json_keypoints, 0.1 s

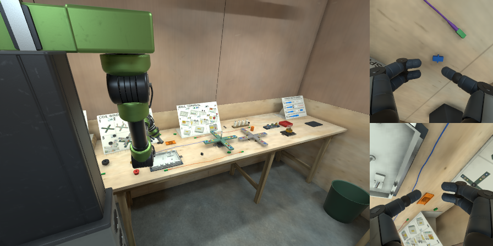R 545 -357 914, 37 -11 -92, 74 64 22, 35, tips 0 -27 129, 12 26 130, -12 26 130. L 513 608 875, -1 1 -100, -52 85 1, 36, tips 0 27 130, 12 -26 131, -12 -26 130. Base. Camera -458 -207 1543, 85 -32 -42, -35 -94 1
{"right": {"points": [500.9, -343.1, 1024.8, 525.0, -374.1, 908.0, 565.9, -339.0, 920.2], "thumb": [0.0, -26.6, 129.2], "index": [11.5, 25.7, 130.4], "middle": [-11.5, 25.7, 130.3]}, "left": {"points": [514.7, 606.9, 995.1, 498.9, 631.3, 875.4, 527.8, 584.0, 874.8], "thumb": [0.0, 26.8, 129.6], "index": [11.5, -25.7, 131.0], "middle": [-11.5, -25.8, 130.5]}, "base": [0.0, 0.0, 0.000]}

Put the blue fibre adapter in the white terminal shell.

{"right": {"points": [501.2, -342.8, 1024.7, 525.1, -373.8, 908.0, 566.1, -338.6, 920.2], "thumb": [0.0, -27.0, 130.0], "index": [11.5, 25.9, 130.9], "middle": [-11.5, 25.9, 130.9]}, "left": {"points": [506.5, 622.3, 979.9, 490.6, 648.0, 860.4, 520.3, 601.0, 859.4], "thumb": [0.0, 26.8, 128.9], "index": [11.5, -25.8, 131.0], "middle": [-11.5, -25.6, 130.5]}}
